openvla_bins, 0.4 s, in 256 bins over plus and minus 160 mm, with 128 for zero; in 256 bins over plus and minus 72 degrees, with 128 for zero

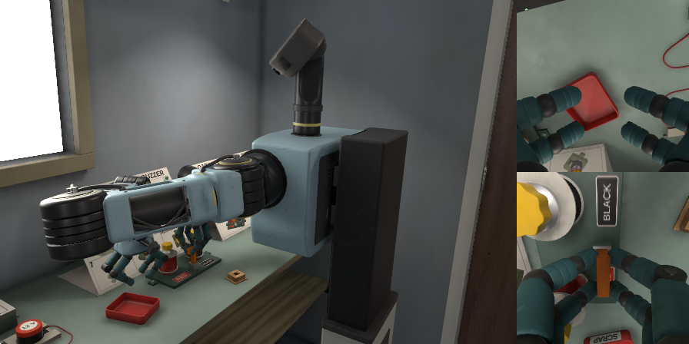R -198 231 1263, -2 97 25, 84 15 -52, 7, tips 18 -11 130, 19 12 130, -19 12 131, -19 -11 130. L -283 256 961, -3 97 24, -71 15 -69, 32, tips 19 24 109, 19 -24 109, -19 -24 110, -19 24 109. Base. Camera 622, 3 -97 -24

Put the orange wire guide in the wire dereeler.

128 138 131 128 128 128 0 128 128 128 128 128 128 128 128 128 128 128 128 128 128 128 128 128 128 73 128 128 128 128 128 128 128 128 128 128 128 128 128 128 128
